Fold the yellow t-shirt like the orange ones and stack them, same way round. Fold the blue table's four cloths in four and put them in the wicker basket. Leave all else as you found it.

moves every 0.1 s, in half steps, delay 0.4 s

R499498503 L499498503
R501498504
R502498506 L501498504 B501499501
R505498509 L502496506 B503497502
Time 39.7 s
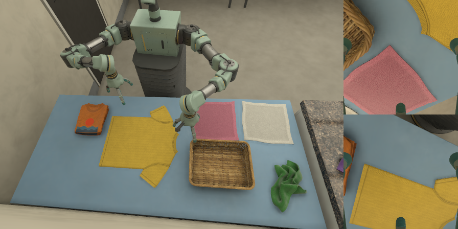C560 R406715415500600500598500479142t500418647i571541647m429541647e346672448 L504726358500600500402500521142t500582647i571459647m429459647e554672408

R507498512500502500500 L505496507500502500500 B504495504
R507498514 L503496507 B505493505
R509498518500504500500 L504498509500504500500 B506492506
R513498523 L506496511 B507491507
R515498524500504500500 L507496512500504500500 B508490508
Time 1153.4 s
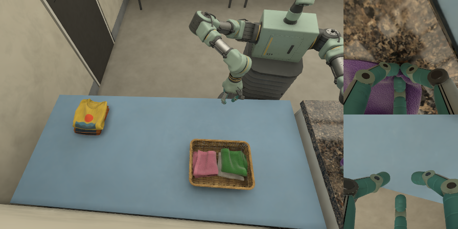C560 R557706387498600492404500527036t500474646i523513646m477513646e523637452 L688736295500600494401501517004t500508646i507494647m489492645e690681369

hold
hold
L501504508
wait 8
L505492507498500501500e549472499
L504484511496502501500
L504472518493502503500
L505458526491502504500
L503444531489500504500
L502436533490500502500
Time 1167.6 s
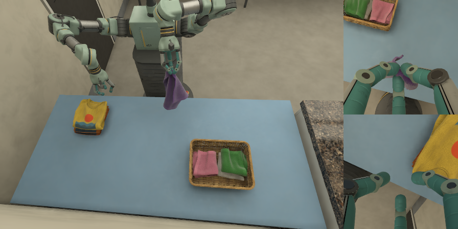C560 R387706413499600492401500510036t500474646i523513646m477513646e342637470 L486657396505583444422468446004t500508646i507495647m491491644e548617455

hold
hold
hold
hold
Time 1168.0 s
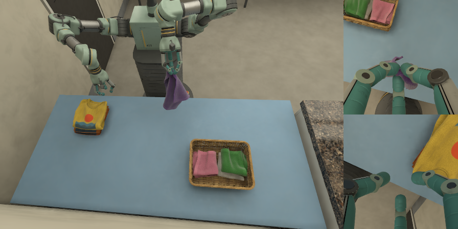C560 R388706412499600492401500510036t500474646i523513646m477513646e342637470 L487657396505583444422468445004t500508646i507495647m491491644e548617455

hold
hold
hold
hold
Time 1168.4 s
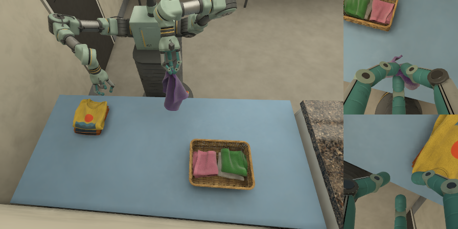C560 R387706412499600492401500510036t500474646i523513646m477513646e342637470 L486657396505583444422468446004t500508646i507495647m491491644e548617455

hold
hold
hold
hold
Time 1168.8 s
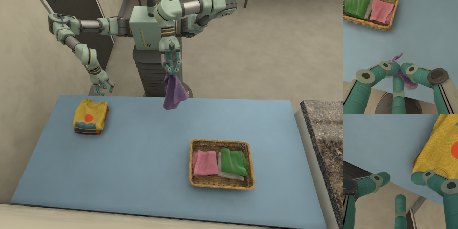C560 R387706412499600492401500510036t500474646i523513646m477513646e342637470 L486657396505583444422468446004t500508646i507495647m491491644e548617455

hold
hold
hold
hold
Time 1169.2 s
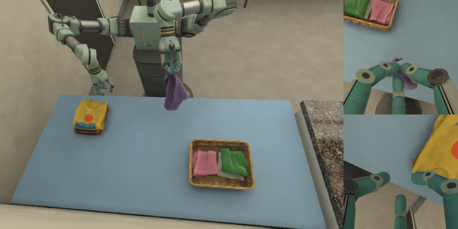C560 R387706412499600492401500510036t500474646i523513646m477513646e342637470 L486657396505583444422468446004t500508646i507495647m491491644e548617455

hold
hold
hold
hold
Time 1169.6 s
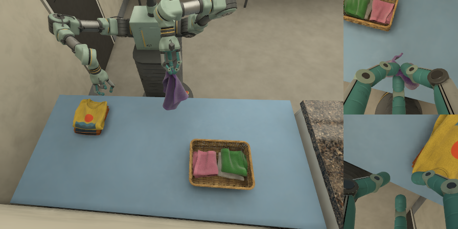C560 R387706412499600492401500510036t500474646i523513646m477513646e342637470 L486657396505583444422468446004t500508646i507495647m491491644e548617455

hold
hold
hold
hold
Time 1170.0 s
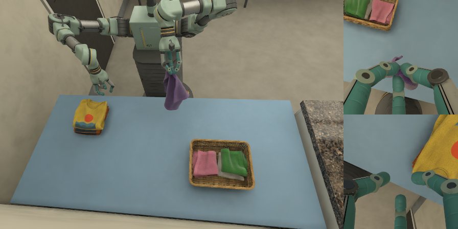C560 R387706412499600492401500510036t500474646i523513646m477513646e342637470 L486657396505583444422468446004t500508646i507495647m491491644e548617455

hold
hold
hold
hold
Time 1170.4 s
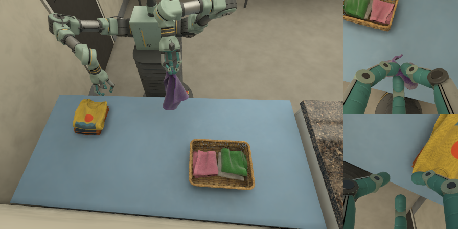C560 R387706412499600492401500510036t500474646i523513646m477513646e342637470 L486657396505583444422468446004t500508646i507495647m491491644e548617455

hold
hold
hold
hold
